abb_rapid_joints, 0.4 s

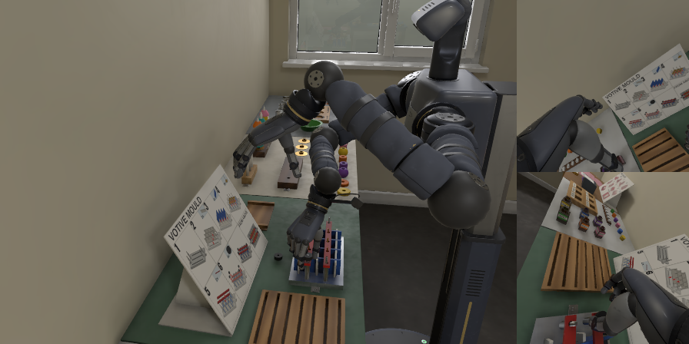R joints 60 -6 -92 91 36 -64 43, 369 234 95, 0 -1 -100, 50 87 -1, 31, tips 15 13 125, 15 74 125, 7 43 74, -10 40 66, -21 39 60. L joints 91 85 -58 116 86 -88 30, 449 398 427, 0 0 -100, -100 0 0, 96, tips 15 12 123, 21 -106 124, 4 -106 125, -13 -107 122, -28 -104 102. Torso joints 754. Base. Camera 318 1250 813, 16 -90 -41, -98 -17 -1
T_ROB_R: MoveAbsJ [59.8,-5.8,-91.9,91.5,36.1,-63.7,42.5], vmax, fine, tool0;
T_ROB_R: g_MoveTo 30.8;
T_ROB_R: Set_thumb [15.5,12.9,124.8];
T_ROB_R: Set_index [15.0,73.9,125.1];
T_ROB_R: Set_middle [6.6,43.4,74.4];
T_ROB_R: Set_ring [-9.7,40.4,66.1];
T_ROB_R: Set_little [-21.4,38.7,59.7];
T_ROB_L: MoveAbsJ [91.1,85.3,-58.3,116.1,85.7,-87.5,30.1], vmax, fine, tool0;
T_ROB_L: g_MoveTo 96.0;
T_ROB_L: Set_thumb [15.1,12.0,123.1];
T_ROB_L: Set_index [21.1,-105.7,124.2];
T_ROB_L: Set_middle [4.0,-106.2,125.3];
T_ROB_L: Set_ring [-12.5,-106.9,121.5];
T_ROB_L: Set_little [-28.1,-104.4,102.2];
Set_torso [754.5];
Set_base [0.0,0.0,0.0];

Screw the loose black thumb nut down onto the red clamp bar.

T_ROB_R: MoveAbsJ [61.6,-6.3,-91.0,86.6,39.4,-60.5,39.0], vmax, fine, tool0;
T_ROB_R: g_MoveTo 21.0;
T_ROB_R: Set_thumb [15.3,23.1,123.5];
T_ROB_R: Set_index [15.0,73.3,125.1];
T_ROB_R: Set_middle [6.6,43.5,73.7];
T_ROB_R: Set_ring [-9.8,40.5,65.5];
T_ROB_R: Set_little [-21.1,38.6,59.8];
T_ROB_L: MoveAbsJ [91.2,85.2,-58.3,116.2,85.7,-87.7,30.3], vmax, fine, tool0;
